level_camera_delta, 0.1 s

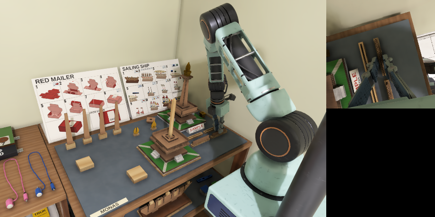R 332 617 957, 26 95 18, 59 0 -81, 16. Base. Camera 674, 4 48 88, 100 -8 0

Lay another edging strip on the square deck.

R500504500 B500500500
